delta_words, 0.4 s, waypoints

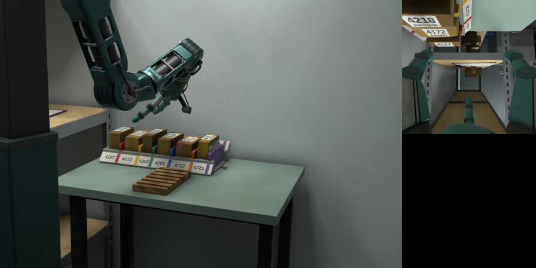R -176 255 1564, -79 55 27, -54 -42 -73, 147, tips 0 -82 152, 71 41 152, -71 41 153. Base. Camera 455, 1 22 98, 100 -2 0

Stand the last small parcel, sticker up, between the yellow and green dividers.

done
